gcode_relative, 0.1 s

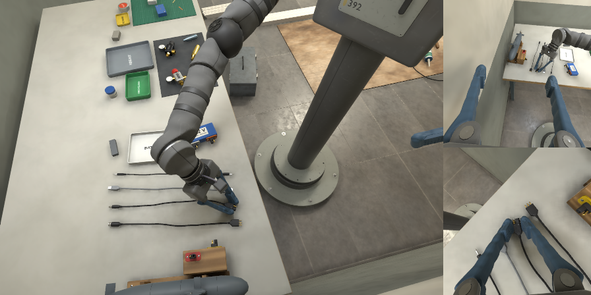R 646 8 18, -17 55 -82, 96 29 0, 16. L 467 283 370, 76 -41 -51, -53 -84 -11, 124. Camera 789 138 713, -33 -35 -88, -69 73 -3

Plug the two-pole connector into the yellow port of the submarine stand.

T1 G91 G1 X0.1 Y0.0 Z-0.4 A0.1 B0.1 C0.0 S8.4
